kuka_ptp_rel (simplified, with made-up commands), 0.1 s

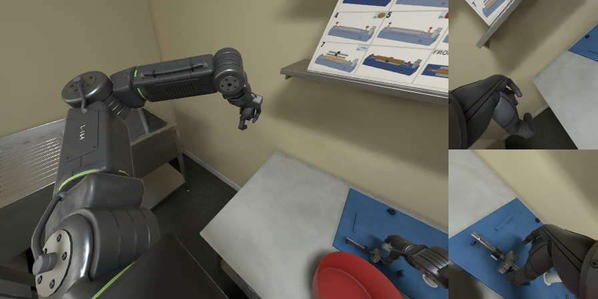R joints 78 37 -119 68 50 -27 67, 635 -268 91, 0 0 -100, 100 0 0, 42, tips 13 2 105, 13 77 105, 5 37 62, -8 34 55, -18 33 50. L joints 128 68 -108 118 82 -75 52, 494 271 465, -1 0 -100, -100 0 1, 22, tips 13 -15 91, 14 -63 91, 6 -36 62, -8 -34 55, -18 -33 50. Torso joints 851. Base. Head 41 40. Camera 119 55 731, 58 49 -65, 65 -76 0

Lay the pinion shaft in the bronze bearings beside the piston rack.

R: PTP_REL {A1 -1.42, A2 -0.85, A3 0.32, A4 -1.78, A5 -0.52, A6 0.86, A7 0.22}
L: GRIP(22.6)
